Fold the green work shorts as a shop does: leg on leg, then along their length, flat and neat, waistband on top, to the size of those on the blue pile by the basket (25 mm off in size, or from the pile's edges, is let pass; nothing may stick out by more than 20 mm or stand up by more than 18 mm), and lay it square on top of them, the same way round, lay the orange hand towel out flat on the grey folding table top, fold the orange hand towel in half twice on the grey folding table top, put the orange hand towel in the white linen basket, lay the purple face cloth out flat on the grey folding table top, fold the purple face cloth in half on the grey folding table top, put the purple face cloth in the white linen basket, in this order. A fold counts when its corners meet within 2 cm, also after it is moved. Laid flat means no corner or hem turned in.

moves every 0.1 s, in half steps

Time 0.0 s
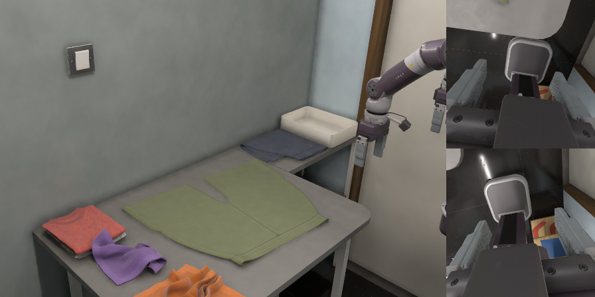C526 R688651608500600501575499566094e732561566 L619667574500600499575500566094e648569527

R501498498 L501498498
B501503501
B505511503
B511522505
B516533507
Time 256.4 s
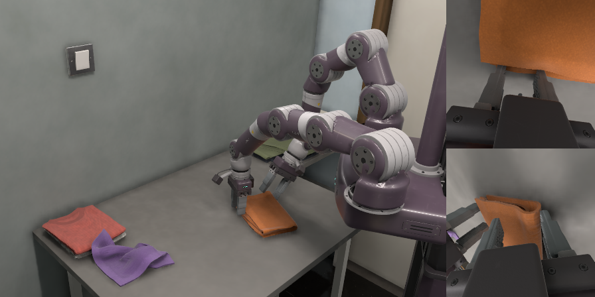C526 R546718609447582478575558532055e587604609 L521725590500600500534500406042e549624543

hold
L502500494500500500496
L504502493
L504502493500500500495
L504502493
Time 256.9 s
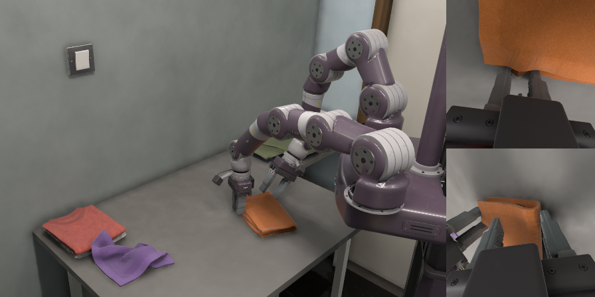C526 R546718609447582478575558532055e587604609 L522726589500600500534500406027e549624543

L504502493500500500495
L504502493
L504502493500500500495
L504502490
L504502490500500500495
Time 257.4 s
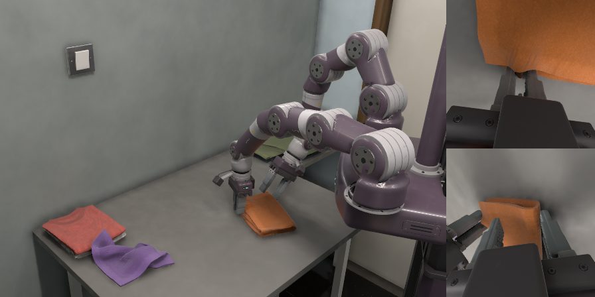C526 R546718609447582478575558532055e587604609 L522726588500600500534500406018e549622543

hold
L504504493500500500496
L505504491
L505502491500500500497
L504502490
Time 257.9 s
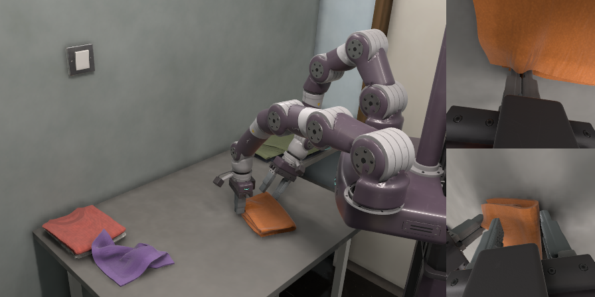C526 R546718609447582478575558532055e587604609 L522726587500600501534501406005e549620543

L504504490
hold
L504502493
L504502493497502500490
hold
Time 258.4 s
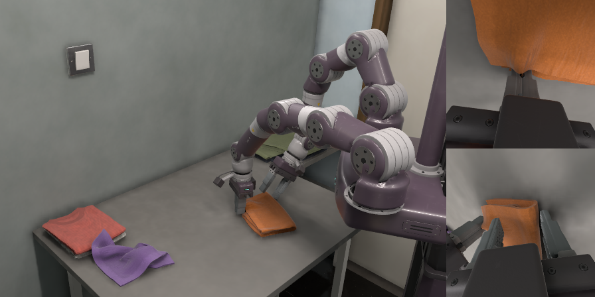C526 R546718609447582478575558532055e587604609 L523726586500600500534500406004e549620543

L502504494500500500500
hold
hold
L502500494
L504496495
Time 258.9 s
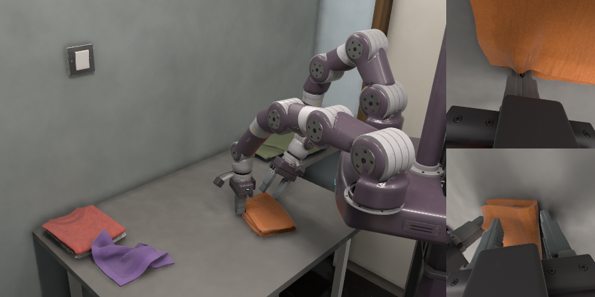C526 R546718609447582478575558532055e587604609 L523725586500600501534501406004e549619543

L503490497
L503484497499500502500
L501480498
L501480498
L500482497
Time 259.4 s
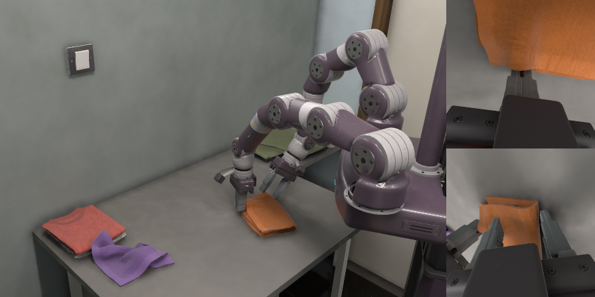C526 R546718609447582478575558532055e587604609 L523722586500600500534500406004e549615544

L500488497
L501492498
hold
hold
hold
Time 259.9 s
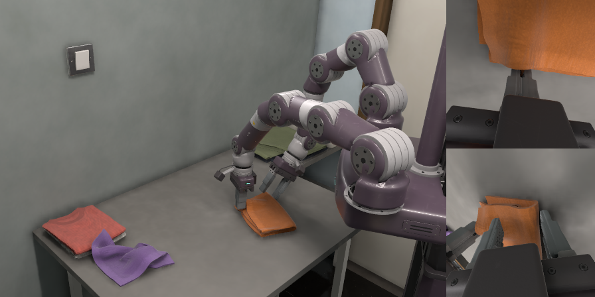C526 R546718609447582478575558532055e587604609 L523720586500600500534500406004e549614544

R513494503
R528488508
R539478513501500498500
R548468515501500496497
R555456516502502489500
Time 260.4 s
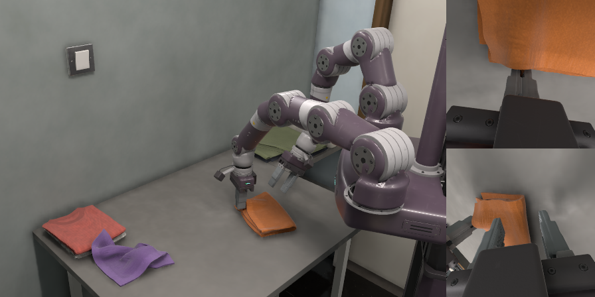C526 R556713613448583479577556532052e593599611 L523720586500600500534500406004e549614544

R558444516504502483500
R554440517506502481500 L500498497
R551442523507502480496
R546446532510500479500
R540450540512496484500
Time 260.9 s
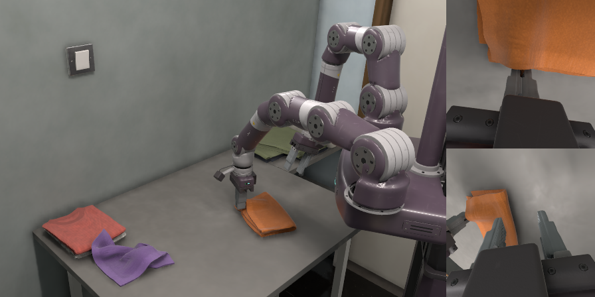C526 R569698620463592487585540535048e599580610 L523720586500600500534500406004e549614543

R533454547512494484500
R528456553512492484497
R522458561513490482500
R516458570514488483500
R510460577514484483500
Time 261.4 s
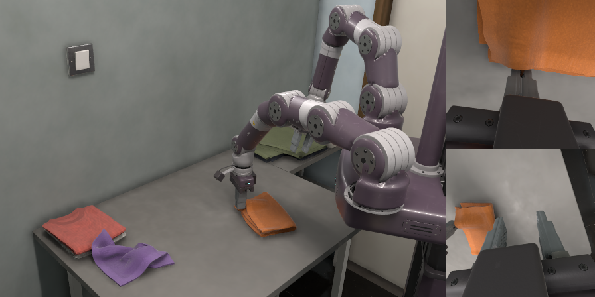C526 R575687637477597495586522546045e599568614 L523720586500600500534500406004e549614544

R506462579514482483500
R500468577514484483500
R497472574513484485497
R495480561510486488500
R496486544507490492500
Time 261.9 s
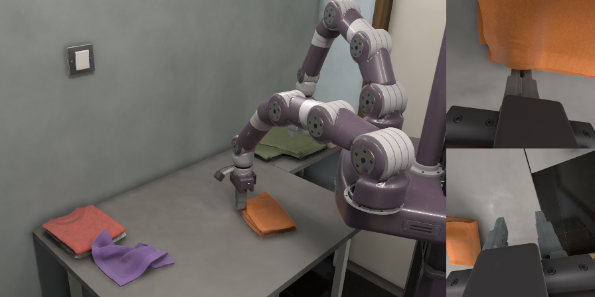C526 R575680656491600503580506559042e596564619 L523720586500600500534500406004e549614543

R497492521504496495500
hold
hold
hold
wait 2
L500498497 B500500499
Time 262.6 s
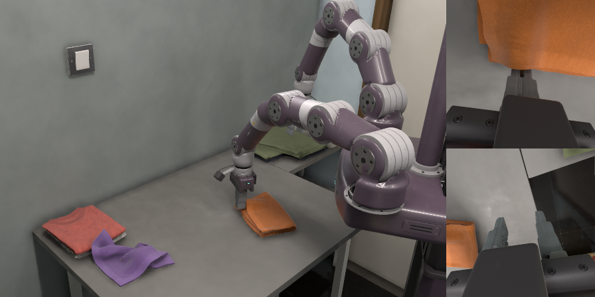C526 R575680658492600504580504560042e595565619 L523720586500600500534500406004e549614544

L497498495 B500500497
L492498491500498500500 B499501494
L492498488500496500500 B498501492
R503496497 L489498485500494500500 B498501489
L486496483500494500500 B498501487
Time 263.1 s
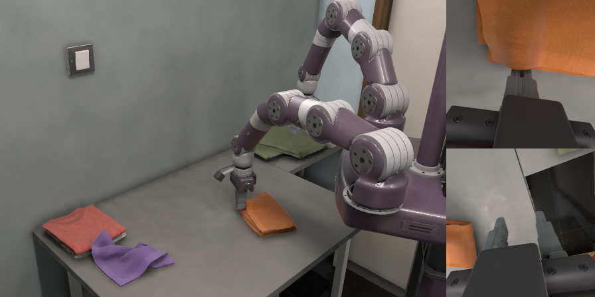C526 R579680658492600504581504558042e598565619 L523720586500600500534500406004e548614544

L483498483500494500500 B498502485
L480498480500494500500 B498502484
L477498478502492501500 B498502482
L478498476502492501500 B497502480
L477498475499492502500 B497502479
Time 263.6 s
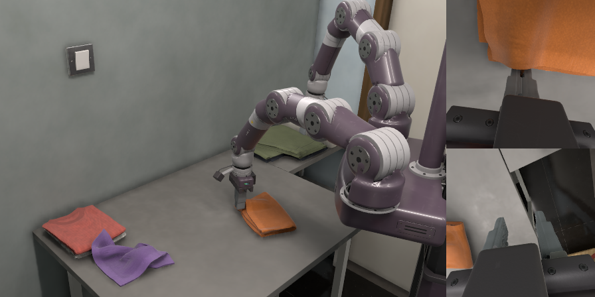C526 R589680659493600505585504553042e606565619 L522720586500600500534500406004e547612545

L475498473499490502500 B497503478
L474498472500490500500 B497503477
L471498472500490500500 B496503477
L471498472500490500500 B496502477
L474498472500492500500 B497503476
